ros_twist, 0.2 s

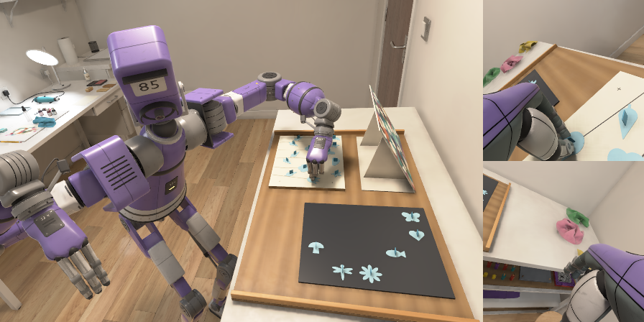R 316 -367 1116, 0 0 -100, 100 0 0, 96, tips 15 -12 123, 21 106 124, 4 106 125, -13 107 122. L 390 329 918, 1 -8 -100, -30 95 -8, 0, tips 15 -38 124, 17 -54 125, 7 -44 66, -10 -42 58. Camera 850 -426 1587, -61 57 -55, 74 66 -13

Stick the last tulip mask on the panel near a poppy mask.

right_twist: {linear: {x: 0.000, y: 0.000, z: 0.000}, angular: {x: 0.00, y: 0.00, z: 0.00}}
right_gripper: {position: 0.096}
right_thumb: {thumb_x: 0.000, thumb_y: 0.000, thumb_z: 0.000}
right_index: {index_x: 0.000, index_y: 0.000, index_z: 0.000}
right_middle: {middle_x: 0.000, middle_y: 0.000, middle_z: 0.000}
right_ring: {ring_x: 0.000, ring_y: 0.000, ring_z: 0.000}
left_twist: {linear: {x: 0.000, y: 0.000, z: 0.015}, angular: {x: 0.00, y: 0.00, z: 0.00}}
left_gripper: {position: 0.004}
left_thumb: {thumb_x: 0.000, thumb_y: 0.034, thumb_z: 0.000}
left_index: {index_x: -0.005, index_y: -0.032, index_z: 0.000}
left_middle: {middle_x: 0.000, middle_y: 0.000, middle_z: 0.011}
left_ring: {ring_x: 0.000, ring_y: 0.005, ring_z: 0.015}
